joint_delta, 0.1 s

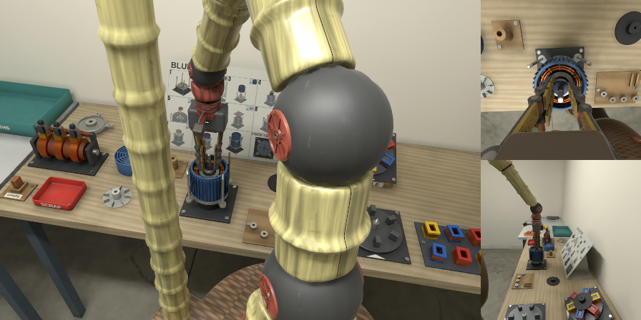R joints -50 11 35 97 0 38 28, 366 402 961, 0 0 -100, 38 -93 0, 26. Torso joints 264. Base. Camera -227 -27 1614, 65 37 -66, 52 -85 4

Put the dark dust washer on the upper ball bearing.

R500502500498500501500515
